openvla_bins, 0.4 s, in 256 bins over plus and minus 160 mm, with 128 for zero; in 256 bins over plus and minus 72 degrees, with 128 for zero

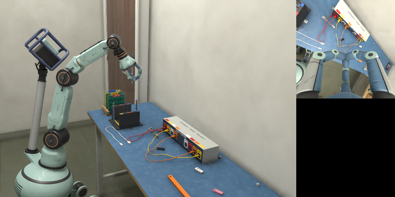R -66 -110 1614, 48 81 33, 51 4 -86, 0, tips 0 -8 133, 6 3 132, -7 4 133. Base. Camera 1669, 2 -94 -34

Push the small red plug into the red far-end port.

126 192 160 124 102 144 39 128 118 129 137 133 129 120 133 129 128 128 128
